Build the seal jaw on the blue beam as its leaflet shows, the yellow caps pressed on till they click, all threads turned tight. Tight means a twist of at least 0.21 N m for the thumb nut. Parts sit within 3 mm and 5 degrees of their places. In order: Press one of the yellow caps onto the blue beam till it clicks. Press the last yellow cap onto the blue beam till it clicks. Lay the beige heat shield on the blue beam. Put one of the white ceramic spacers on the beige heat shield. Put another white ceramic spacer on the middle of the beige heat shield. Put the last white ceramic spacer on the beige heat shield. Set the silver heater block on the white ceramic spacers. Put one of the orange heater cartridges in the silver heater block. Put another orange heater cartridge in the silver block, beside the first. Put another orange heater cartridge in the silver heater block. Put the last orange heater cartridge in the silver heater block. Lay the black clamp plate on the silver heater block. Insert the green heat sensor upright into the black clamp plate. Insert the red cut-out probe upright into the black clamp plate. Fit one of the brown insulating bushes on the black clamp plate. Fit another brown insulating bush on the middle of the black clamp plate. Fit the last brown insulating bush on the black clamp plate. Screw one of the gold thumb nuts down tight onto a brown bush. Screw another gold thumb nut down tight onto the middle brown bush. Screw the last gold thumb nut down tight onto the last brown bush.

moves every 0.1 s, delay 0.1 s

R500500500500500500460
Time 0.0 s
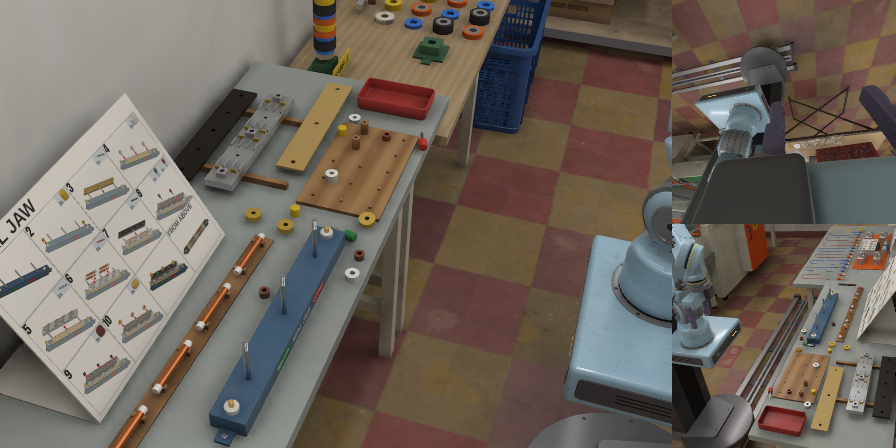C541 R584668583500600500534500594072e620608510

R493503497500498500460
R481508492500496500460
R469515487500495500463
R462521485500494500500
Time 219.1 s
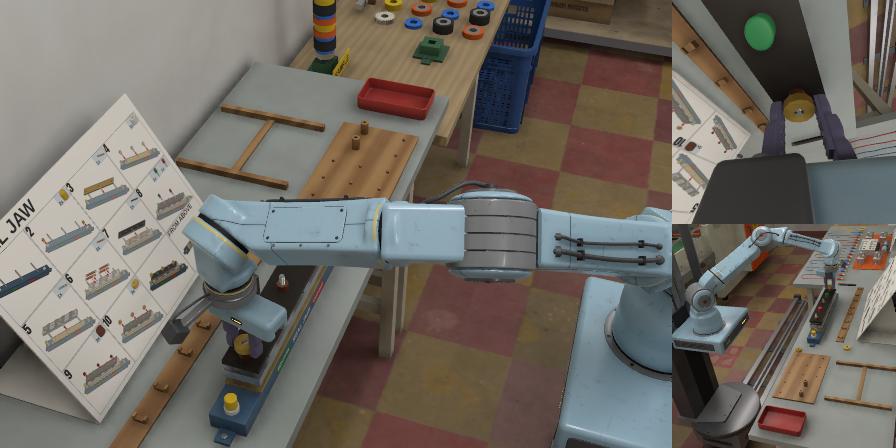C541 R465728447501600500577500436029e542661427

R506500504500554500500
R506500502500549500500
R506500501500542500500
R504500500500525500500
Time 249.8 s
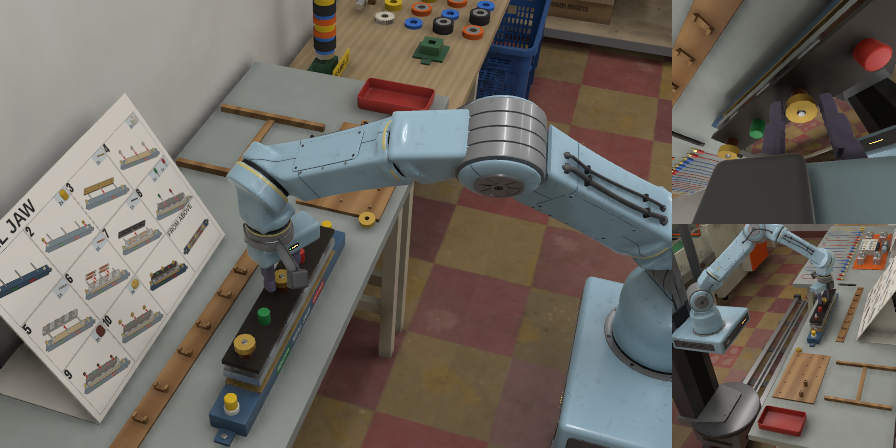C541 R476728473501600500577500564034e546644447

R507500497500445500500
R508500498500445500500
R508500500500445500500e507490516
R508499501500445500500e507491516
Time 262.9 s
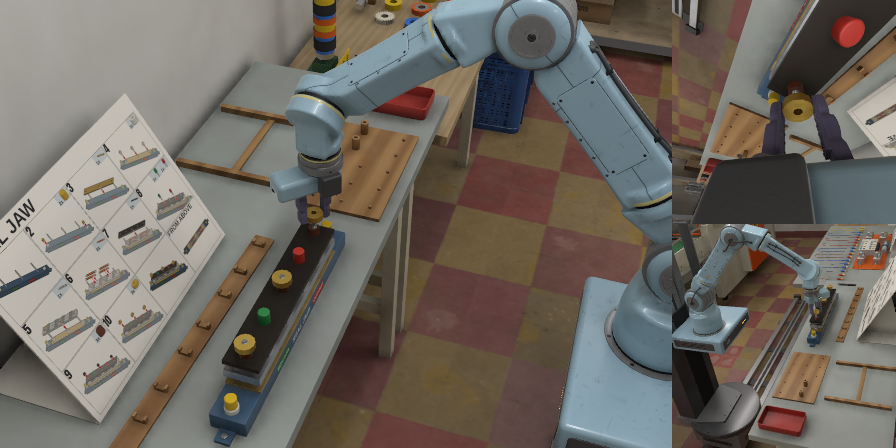C541 R494723509500600500409500458027e562631494

R500506500
R500505500500502500500
R501503499500515500500
R501501497500530500500
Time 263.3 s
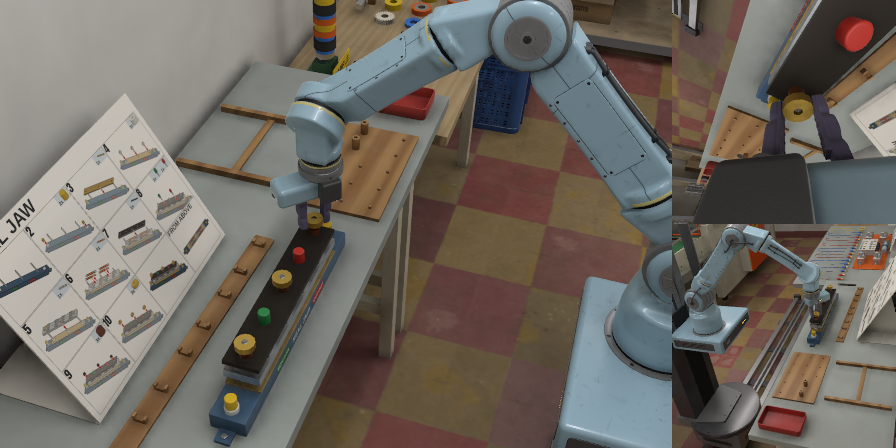C541 R494726509501600500409500459027e561631494

R501501495500542500500
R500501494500550500500
R499501494500553500500
R498501494500554500500e492501477
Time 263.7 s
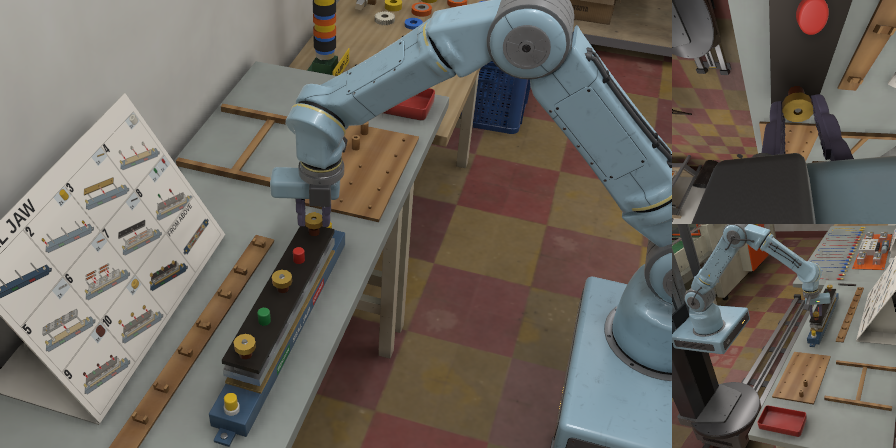C541 R494726507501600500401501517027e560631489

R496501495500555500500
R495501496500554499500
R495501497500554499500
R494501498500555500500
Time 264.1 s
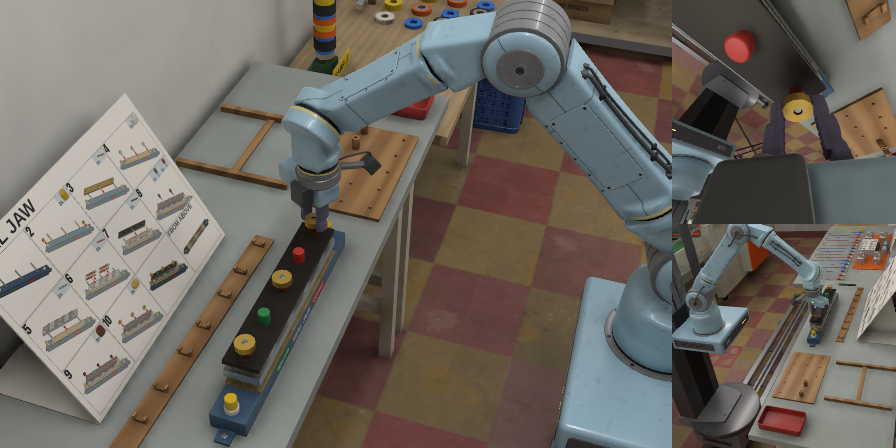C541 R493726505501600500445501583027e557632479

R494501499500554500500
R494501501500555499500
R494501502500555499500
R494501503500554500500e488511481
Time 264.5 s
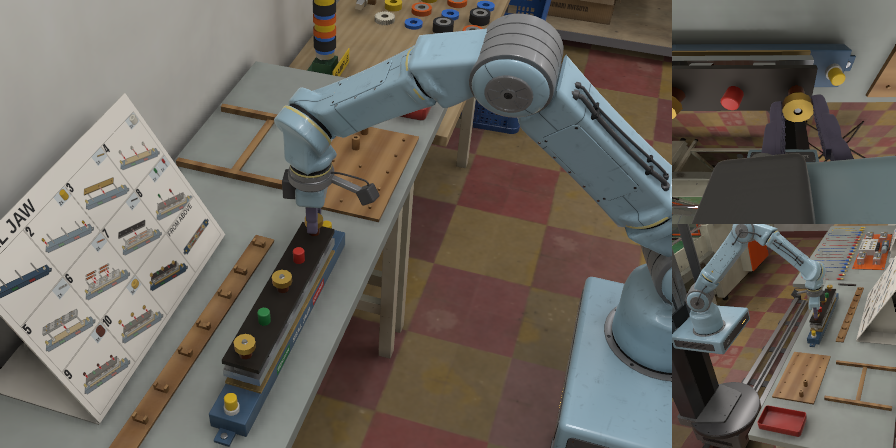C541 R490726504501600500524500597027e553634472

R495501505500554500500e487512481
R496501506500554500500
R497501506500553500500
R498501507500554500500
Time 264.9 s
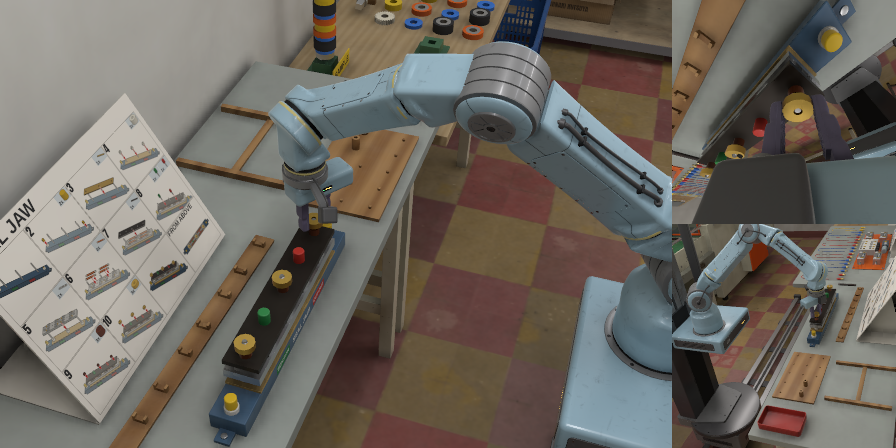C541 R488726506501600500582500557027e548639464

R500501507500555500500
R501501507500554500500
R503501507500554500500e489516484
R504501506500555500500e489518483
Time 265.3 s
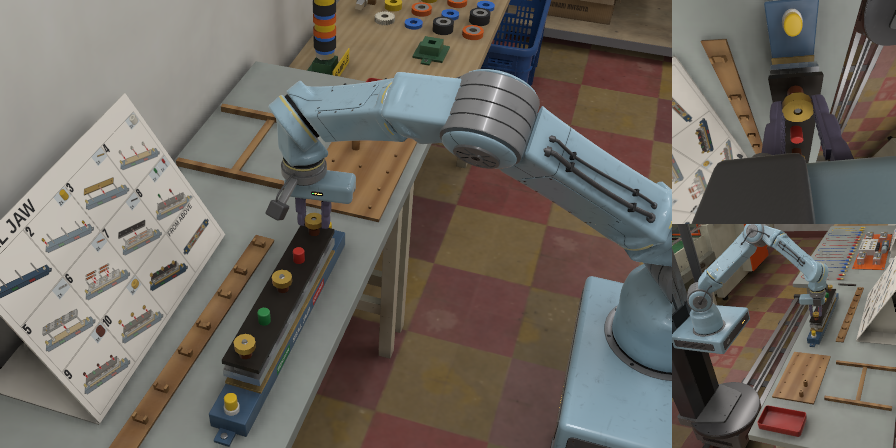C541 R487726508500600500598500479027e544644458

R505501505500553500500e490517484
R506501504500554500500e490518484
R506501503500554500500
R507501502500554500500
